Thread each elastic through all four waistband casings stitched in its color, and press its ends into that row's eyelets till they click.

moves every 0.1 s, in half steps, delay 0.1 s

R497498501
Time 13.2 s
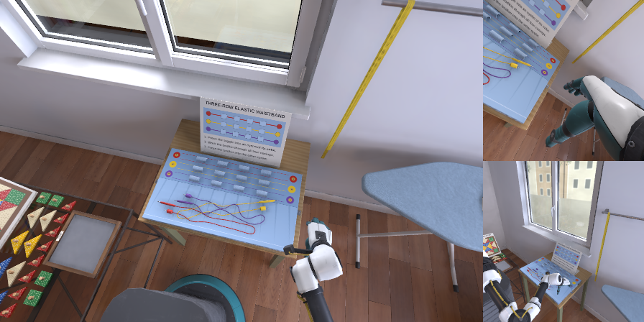C561 R561732303500600500522500598096t515488623i521606624m504606625r487607622l472604602e558684198

B500500503
B499501511
B497502523
B496503534
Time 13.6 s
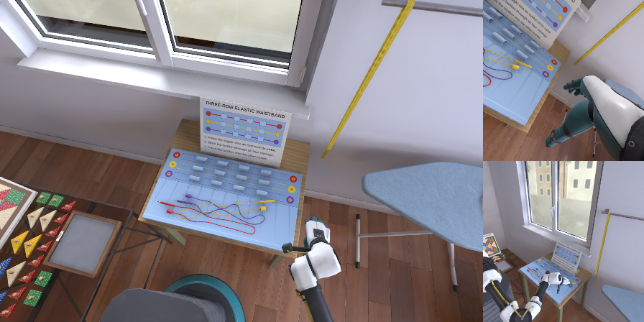C561 R559733305500600500519500598096t515488623i521606624m504606625r487607622l472604602e558684199

B495504544
B494505553
B493506561
B493506567
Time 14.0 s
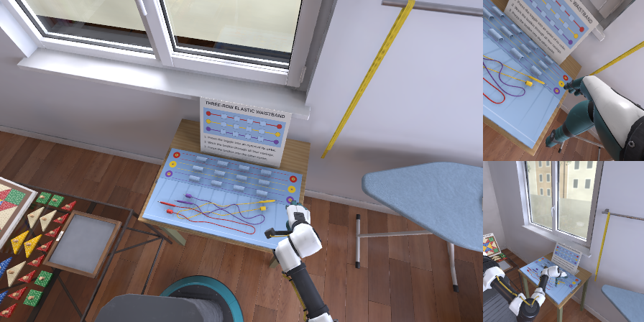C561 R539732323500600500502500600096t515488623i521606624m504606625r487607622l472604602e557684219

B492506572
B491507577
B491507577
B491507576
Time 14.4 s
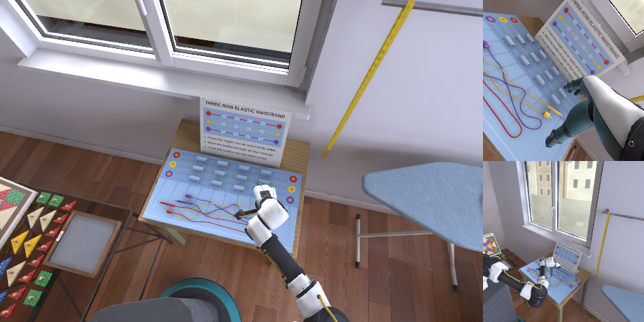C561 R514733338500600500483500598096t515488623i521606624m504606625r487607622l472604602e552684237

B491506575
B492506571
B493506565
B494505559
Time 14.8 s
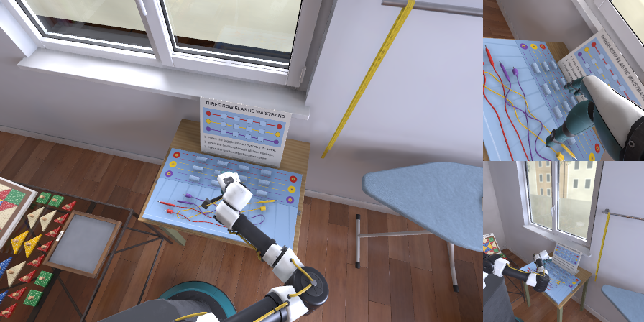C561 R482732349500600500461500592096t515488623i521606624m504606625r487607622l472604602e542684260

B494504550
B495504541
B497503531
B498502520
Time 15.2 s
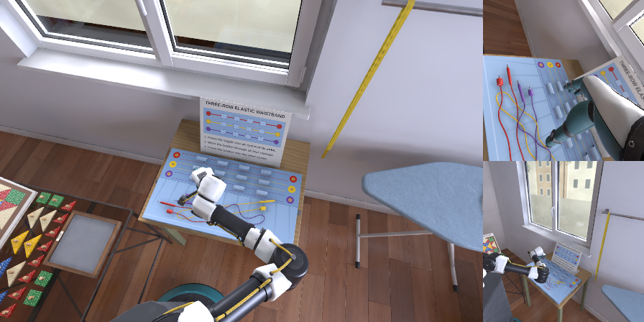C561 R459732353500600500447500585096t515488623i521606624m504606625r487607622l472604602e530684275

hold
hold
hold
hold
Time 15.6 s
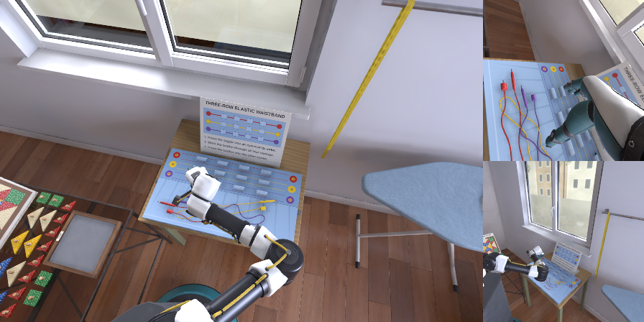C561 R457733353500600500446500584096t515488623i521606624m504606625r487607622l472604602e529684277

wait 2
Rm500499500
Ri498500500m500488501r500494501l500499500
Ri496500500m500457488r500467498l502482507
Ri495500500m501442464r502439474l505451500
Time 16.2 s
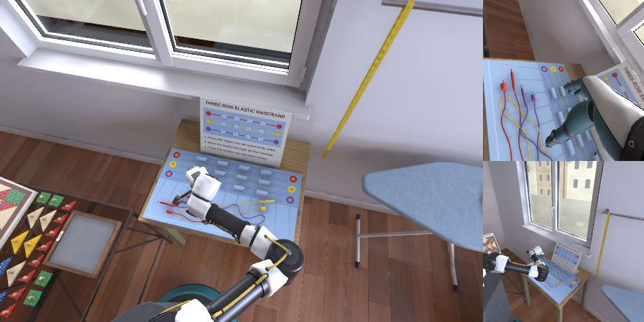C561 R457732353500600500446500584096t515488623i520606624m504598626r487602622l472603603e529684277

Rm502458455r502446453l507438474
Ri498500500m502482467r504471452l505458454
Rm501496486r502494474l503487462
Rm500498493r500499492l501500483
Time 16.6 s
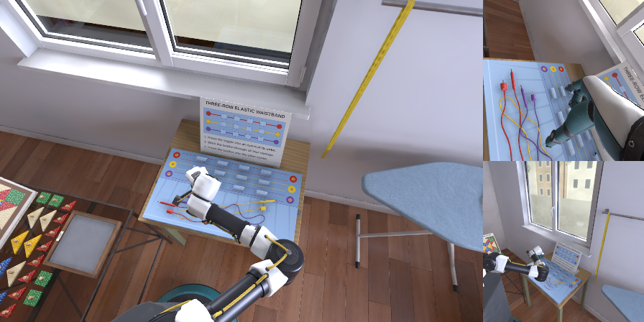C561 R457732353500600500446500584072t515488623i516604624m506545582r490541578l478538579e529684277

Rr500500495l501500494
R497500498499502502500t500510501i500490501m500500497l500500496
R492504498500504504500t500512501i500489501
R487510495499508509500t500514501i500486501l500500499
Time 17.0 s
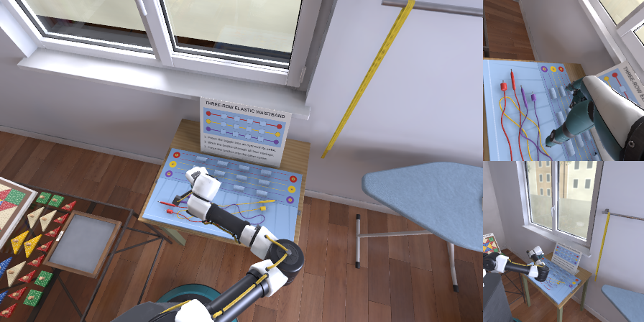C561 R457733353499600500447500585068t515490624i515602625m506543575r490540567l479539561e529684277

R480518491499514513500t500512500i500487500
R472528488499520518500t500513500i500487500
R466534487498524524500t500512500i500488500
R464538486498526527500t500512500i500488500
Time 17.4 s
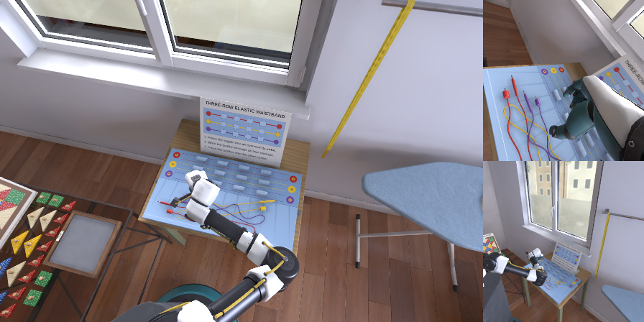C561 R452738351487599499458495590038t515510624i515582625m506544575r490540566l479539560e523700270

R464540486498528527500t500510500i500488500
R464542486497528526500t500509500i500495500
R464540486497528526500t500508500i500495500
R464542486497528526500t500501499i500496499
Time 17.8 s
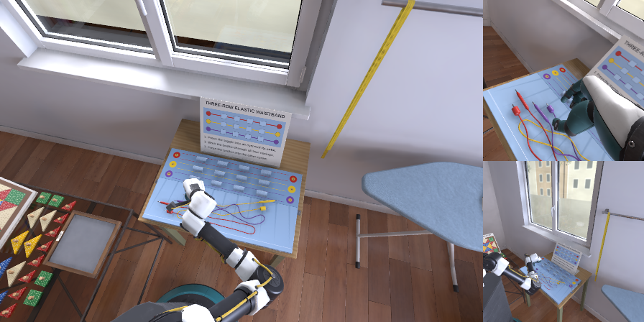C561 R445746349470595501476491597021t515521624i516571625m506544575r490540566l479539560e516714262

R462544485497528526500t501509498i501486497m500500498r500501498l500500498
R460542486497528526500t500503499i500497499m500500499r500501500l501500500
R458542485497528526500t501513498i501491498m500500498r500501498l500500499
R458540485497528526500t499499500i499503501m500500501r500500501l500500501
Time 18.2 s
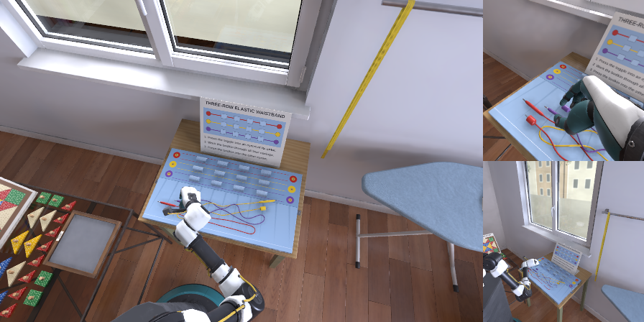C561 R435756346451587508502492600009t516529623i516562624m506544573r490540566l479539559e497730247

R459542483498528524500t500507499i500493499m500500499r500500498l500500499
R461540484496526523500t499493502i499507502m500500502r500500501l500500501
R462536485497524521500m500500501
R469526489497520517500
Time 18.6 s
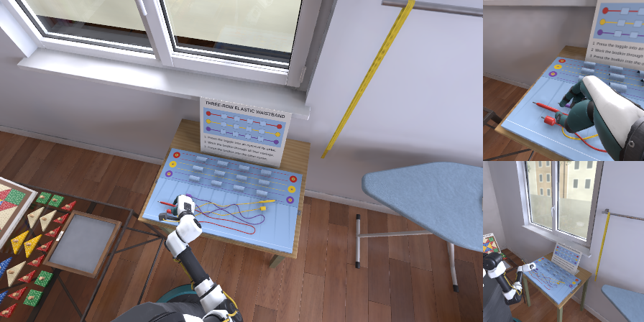C561 R427764343439578516520496598004t515533623i516560624m506543573r490540565l479539559e486735239

R477518491498512511500
R487508495499506506500
R495502497
R498498499
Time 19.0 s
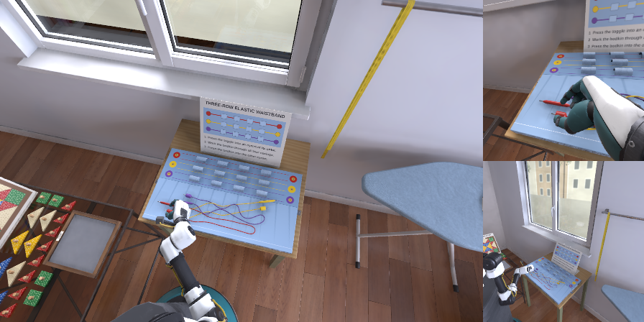C561 R422769342434572521530500595014t515526625i515567625m506544574r490540566l478539560e478737234

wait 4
R498496499
R498494499500502500500
hold
hold
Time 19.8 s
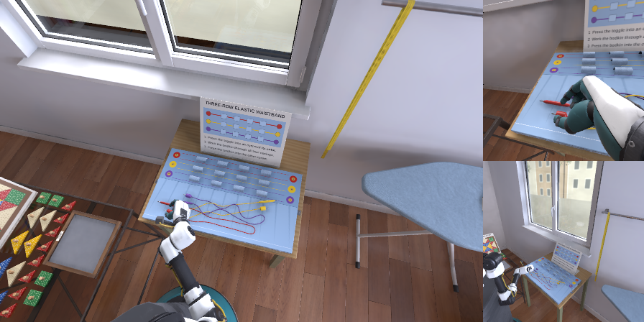C561 R421768342434572522531500595014t515526625i515567625m506544574r490540566l478539560e477737234

hold
R498514499500502500500
R497530498500504500500
R497534498500504500500
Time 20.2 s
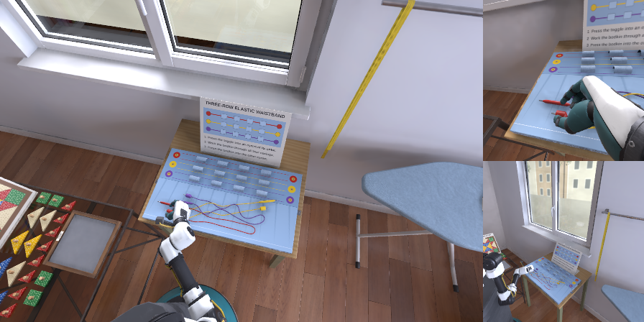C561 R421771342434572522532500595014t515526625i515567625m506544574r490540566l478539560e477737233

R498526499t500507500i500495500
R500520500
R500514500t500506500i500495500
R498508499t500505500i500495500
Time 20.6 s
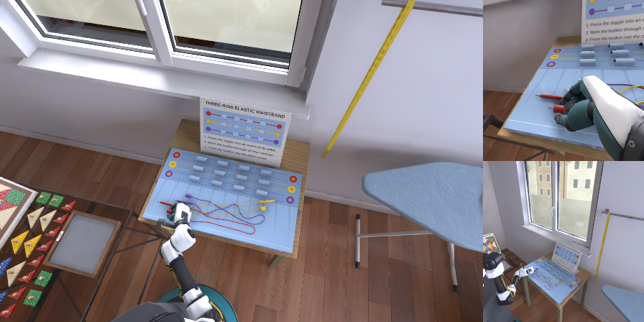C561 R421776342435572523534500594007t516532625i516563626m506543574r490540566l478539560e475738233

R499508497t499505498i501495498
R499506497t500516494i503485494m500500498r500500498l501500498
Rt501525489i504476489m500500497r500500497
R498504499t500528488i504475489m500500497l501500497
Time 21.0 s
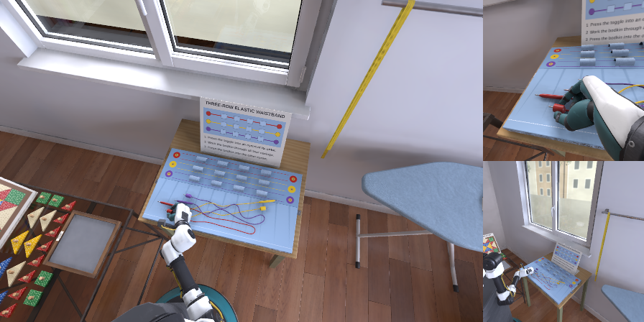C561 R421777342434572523534500594004t518533624i517561625m506544573r490540565l479539559e475737233

R498504499t500526489i503475489m500500497r500500497
Rm500500497r500500497l501500497
Rm500500497r500500497
Rm500500497r500500497l500500498
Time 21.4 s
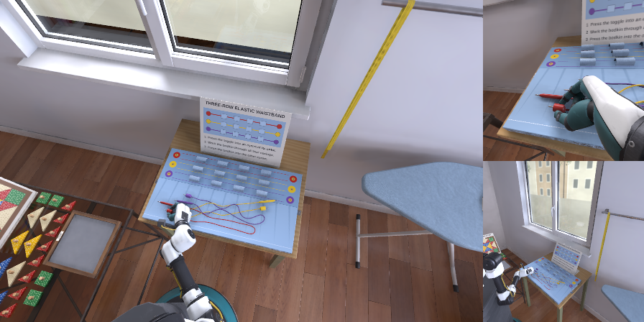C561 R421777342434572523534500594003t518534624i517561625m506544569r490540561l479539555e475738233

Rm500500497r500500497l500500498
hold
R498496499i503474488m500500497r500501498l500501498
R498486499
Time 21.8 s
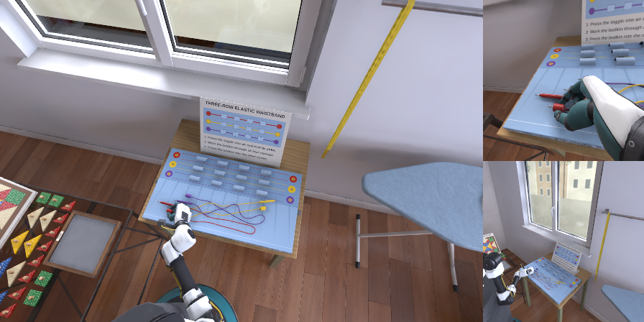C561 R421777342434572523534500594003t518535624i518561625m506544566r491540558l479539553e475738233

R498470499t500522491i503477490m500501498
R500456500t500514495i503485495m500501498r499501499l500501499
R500442500t500510497i502489497
R500432500t500511497r499501499l500501499
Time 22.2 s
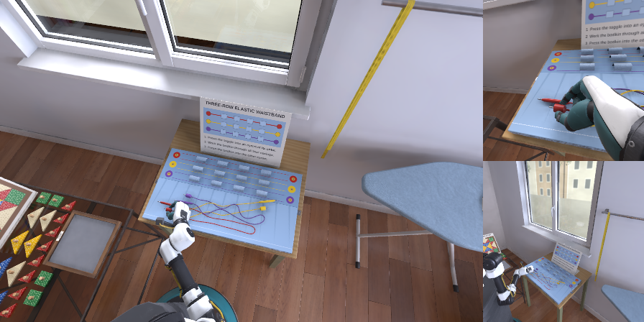C561 R421770342435572523534500594004t516534624i516561625m506545563r490541557l479541551e476737233

R510426503503502499500r500501499
R523418509504504498500r500502499l500501500
R534410513505506496500
R538400515506506494500
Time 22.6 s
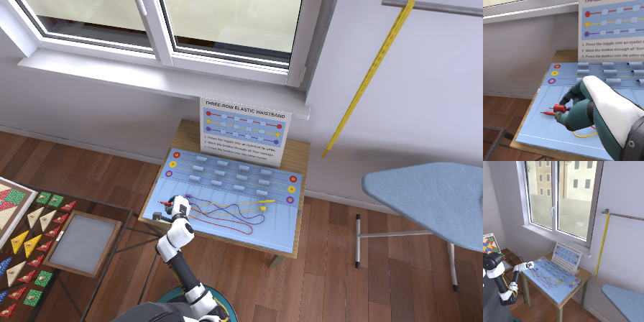C561 R425754343436572526536498593005t515533624i516561625m506545562r490543556l478542551e480737235

R539394516506506494500
R537394517506506494500t502513496i502487496
R537394519506508494500t501512496i501488496
R537396519506508494500
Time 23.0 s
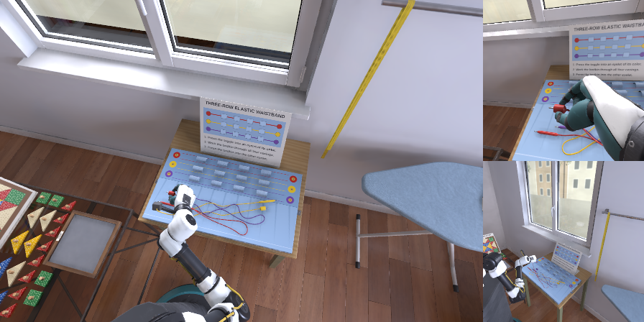C561 R435729348441574533541492591005t515533624i516561625m506545562r490543556l478542551e496730249

R533404515507508492500
R526420508504508493500
R511450504502504497500
hold
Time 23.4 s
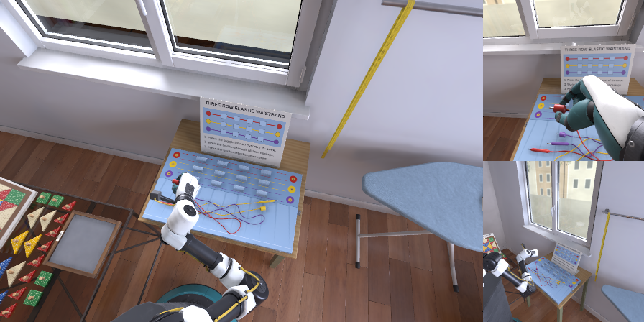C561 R442713350446575538545487589005t515533624i515561625m506545562r490543556l478542551e506722260

hold
hold
R497498498
hold
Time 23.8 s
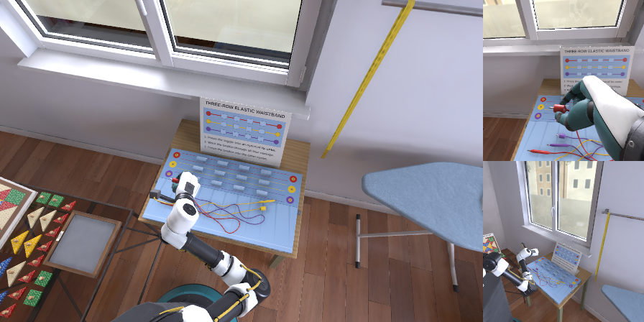C561 R441713350446575538545487589005t515533624i515561625m506545562r490543556l478542551e508720261

R497498498
hold
hold
hold
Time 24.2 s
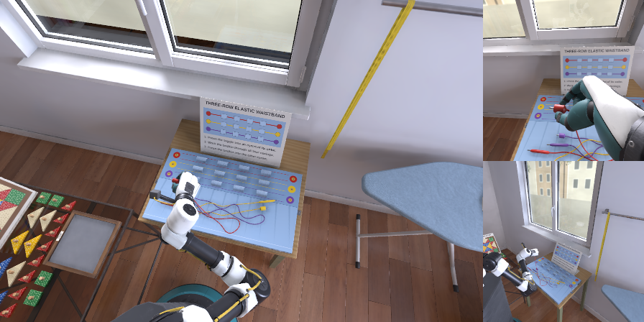C561 R441713350446575538544487589005t515533624i515561625m506545562r490543556l478542551e508720261

hold
hold
hold
B502499497
B508493484
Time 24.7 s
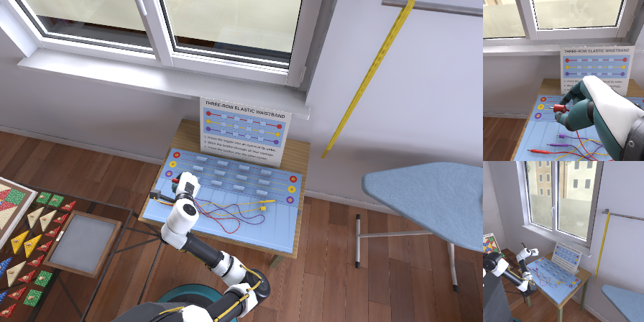C561 R441713350446575538545487589005t515533624i515561625m506545562r490543556l478542551e508720261

B517486466
B525480451
B530476443
R495500504500500500500t502512496 B530474440
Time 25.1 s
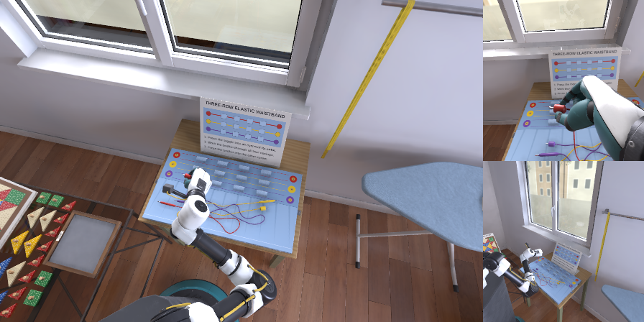C561 R456713356450575543553487584005t515533624i515561625m506545562r490543556l478542551e514720262

B527477445
B522482456
B513489474
hold
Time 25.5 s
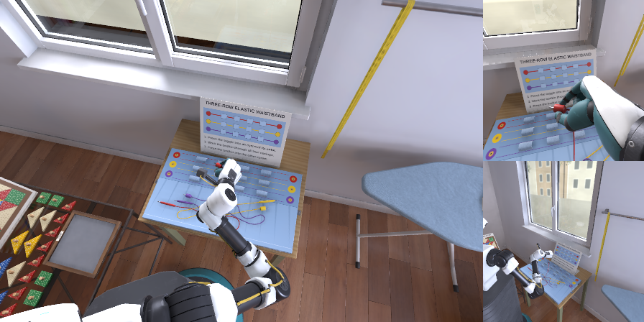C561 R483714367457575550565488575005t516533624i515561625m506545562r490543556l478542551e524720263

hold
hold
hold
hold
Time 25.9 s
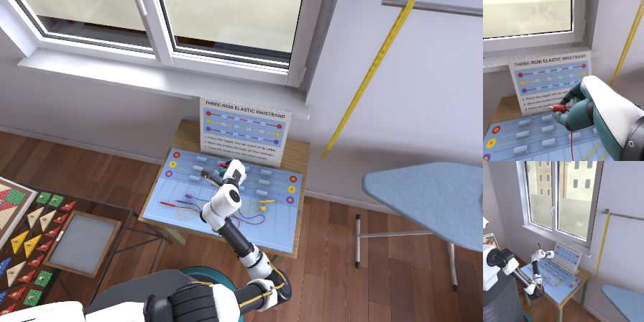C561 R485712365458575551567487573005t516533624i515561625m506545562r490543556l478542551e524721262

hold
hold
hold
hold
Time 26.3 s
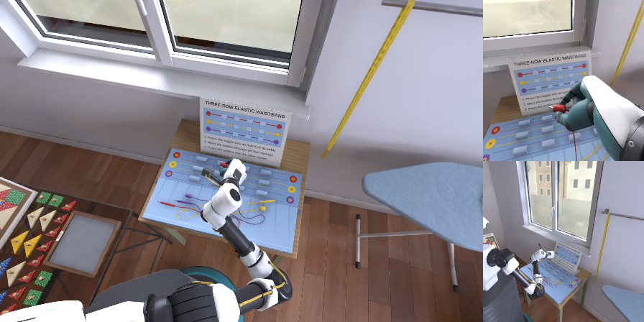C561 R485713366458575551567487573005t516533624i515561625m506545562r490543556l478542551e525720263

hold
R494486499501502498500
R493470496503504495500
R488448493505508491500
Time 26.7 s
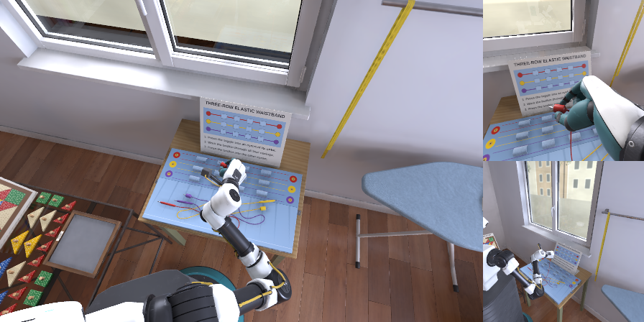C561 R485711366459575552567486573005t516533624i515561625m506545562r490543556l478542551e521722264

R485428489505512487500
R482408483506516485500t501513496i502487496
R481396480507516483500t502516495i503484494
R480392479506514485500t502519494i503482493
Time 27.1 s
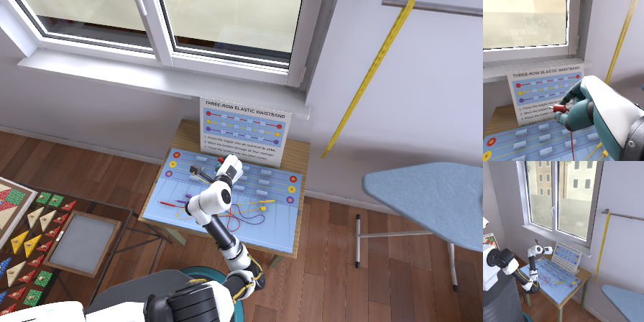C561 R483695363471575559572476565004t516533624i515561625m506545562r490543556l478542551e491731279

R481390477506512485500t503521492i504479491
R482390476508510486500t503524490i504477490
R484390472510508490500t503526489i505475489
R483390469512506491500
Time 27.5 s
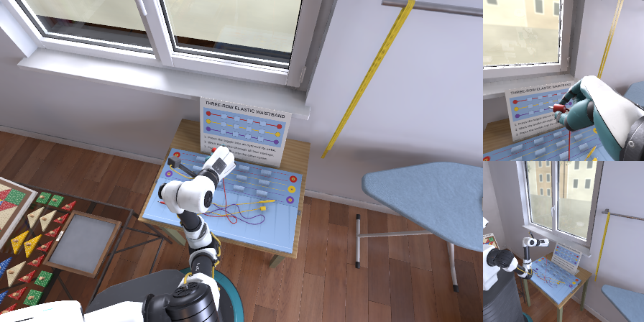C561 R480672359484574565574466558003t516534624i519560625m506545562r490543556l478542551e459719298

R483392465512502491500i502474488
R484392463514500492500t504526489i505475489
R485392461517498491500t504523491i504478491
R487394462517496491500t503519493i503481493
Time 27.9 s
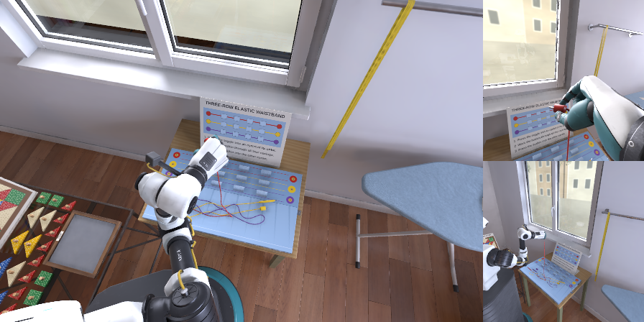C561 R477649352489568572573456553004t516534624i516560625m506545562r490543556l478542551e441699309

R488394461518494492500t502517494i503483494
R489394463518494492500t501511496i502489496
R489392463518496492500
R490392464516496493500t501511497
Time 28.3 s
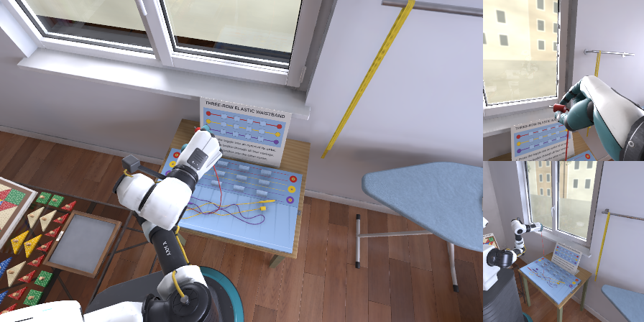C561 R475626345490559580568445549004t516533624i516561625m506545562r490543556l478542551e431676315

R492394465513498494500
R497398466511502493500
R502408464507508492500
R517424463502514492500
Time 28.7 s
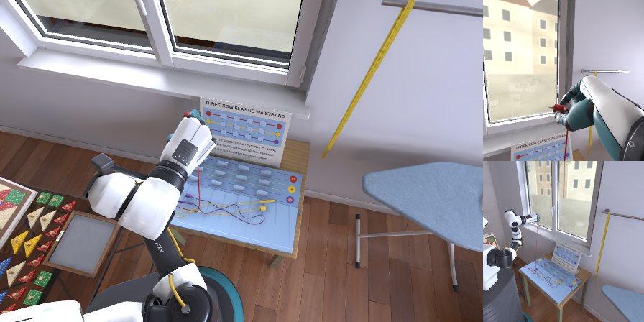C561 R474604338493552585564437544005t516533624i516561625m506545562r490543556l478542551e429655316

R535442463500522493500
R558466464497528494500
R573482466495532493500
R583490467493536492500
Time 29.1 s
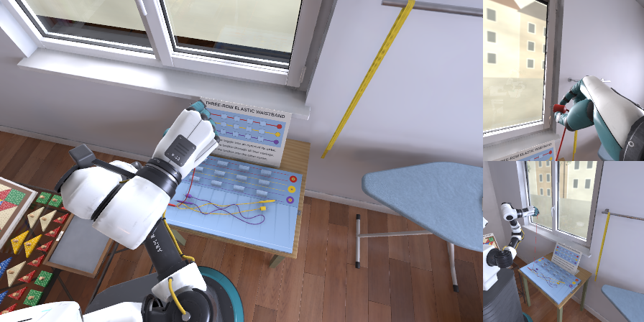C561 R482595332508553584567435535005t516533624i516561625m506545562r490543556l478542551e433646318

R589492470492536491500
R593492471491536492500
R596490470490536494500
R599490469490536494500t502515495i502487496
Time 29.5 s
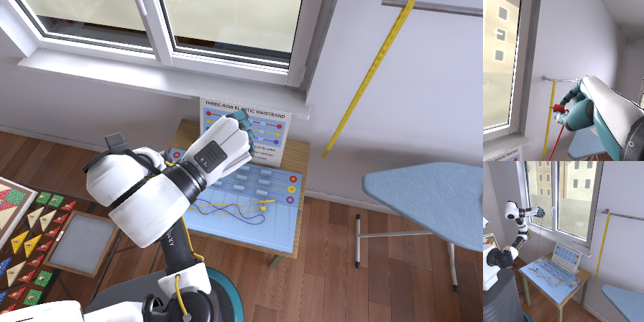C561 R503594326533557575571432521005t516533624i516560625m506545562r490543556l478542551e449643326

R598492471490536494500t502514495i502488496
R599492472488534493500t502517494i502485495
R599492472487532495500t502519493i503482493
R600492470488532497500t502521492i503479492
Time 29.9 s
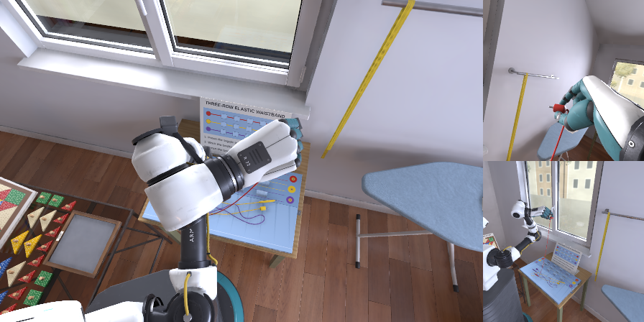C561 R526593319553561559571430508004t516534624i516561625m506545562r490543556l478542551e474643330

R600490470488532497500t502524490i504477490
R600490470486530496500t502522492i504479492
R596494474486528496500t502518493i503482493
R576504479486530496500t502520492i501479491
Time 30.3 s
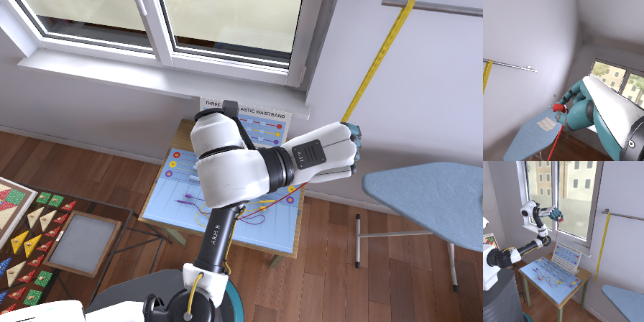C561 R552592312566566535571429498004t516534624i518561625m506545562r490543556l478542551e507648324

R552514486486530496500t503523491i503477490
R521524496488526497500t503522492i504479492
R497528501489522496500t502513496i502487496
R482526503490516497500t501511497i502489497
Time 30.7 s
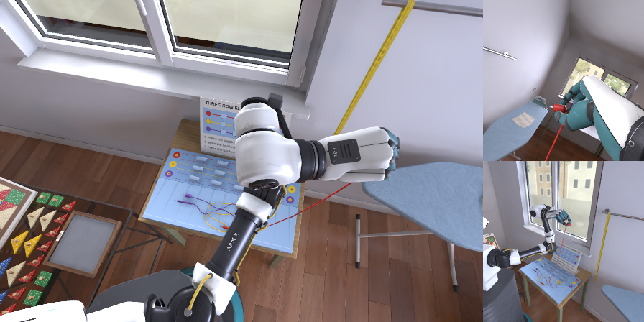C561 R562596309573567514568428491004t516534624i516561625m506545562r490543556l478542551e519657319

R479520504496510500500
R485510503498506499500
hold
hold
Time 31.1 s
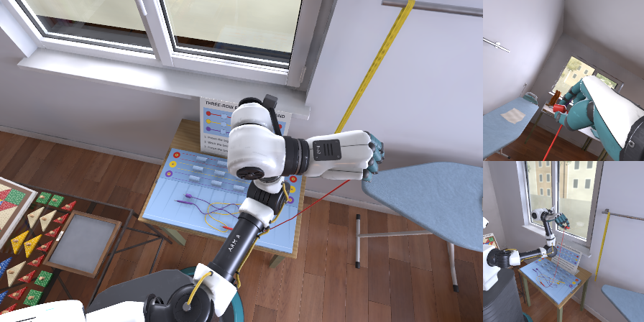C561 R559601310575566507566426489005t516533624i516561625m506545562r490543556l478542551e519661318

hold
hold
hold
R497494498
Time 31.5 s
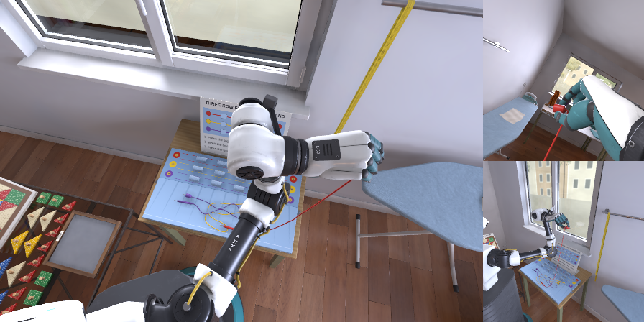C561 R559601310575566506566426489005t516533624i516561625m506545562r490543556l478542551e519661318

hold
hold
hold
hold
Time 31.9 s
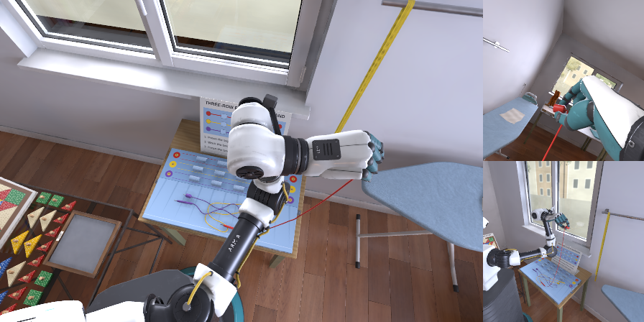C561 R559600310575566506567426489005t516533624i516561625m506545562r490543556l478542551e519661318

hold
hold
R487502502497500498500
R477512508493502496500
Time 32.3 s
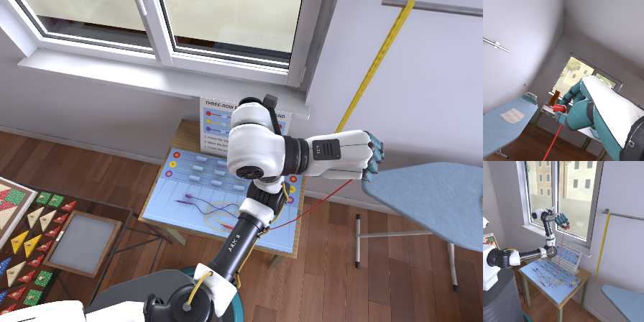C561 R559600310575566506567426489005t516533624i516561625m506545562r490543556l478542551e519661318

R460530516487504490500
R448548526482504487500
R438564531478502485500
R432574534477500484500t501515495i502486495
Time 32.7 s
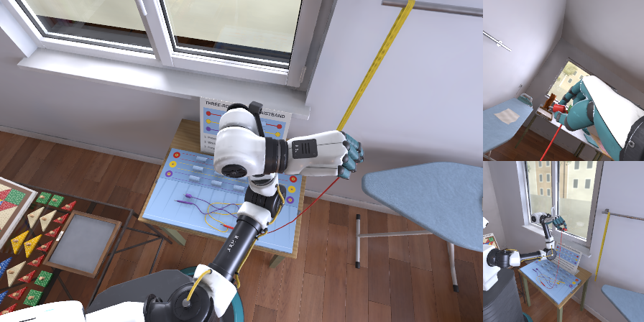C561 R552607314579561499561421494005t516533624i516561625m506545562r490543556l478542551e517671318

R430580533477498484500t501513496i502487496
R434582531477496487500t501516494i502484494
R435584529476494489500t502519493i503482493
R436584530476494489500t502521492i504479491
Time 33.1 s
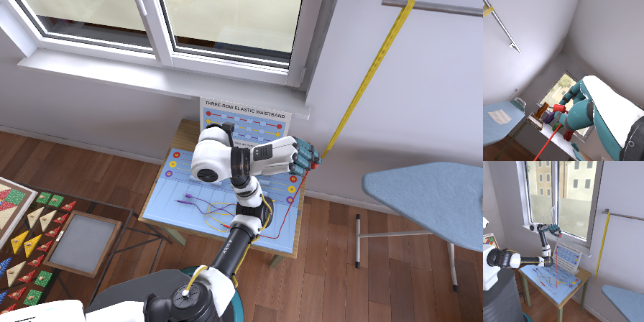C561 R539624321586551491551415509004t516533624i516561625m506545562r490543556l478542551e510692314

R449586524476494489500t502524491i504477490
R465592517476492489500t502526489i503474488
R488596505475492488500t503526489
R508600498473492487500t503520493i499481492
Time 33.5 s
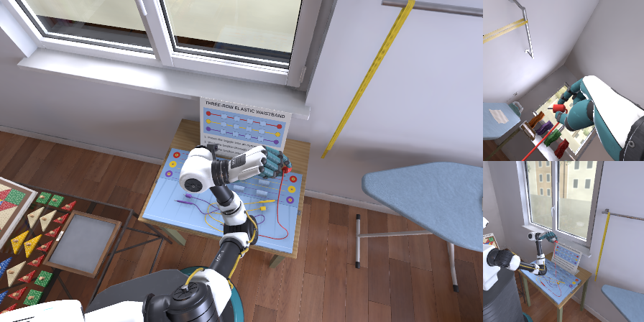C561 R528646327591539487541414530003t513534624i520560625m506545562r490543556l478542551e503717296

R522602490473492487500t504521492i500479491
R526604487472492488500t504525490i501476489
R526604487471492490500t505528488i503474488
R527604490470492492500
